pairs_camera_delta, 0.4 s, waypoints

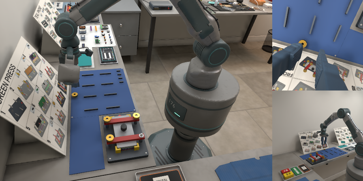R -256 -29 862, -6 79 61, 25 60 -76, 33. Base. Camera 657, 6 -77 -64

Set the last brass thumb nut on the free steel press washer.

position x=-23 y=+30 z=+62 rotation rx=+1.2 ry=-10.0 rz=-8.1 | base forward=+0 left=+0 turn_left=+0.0
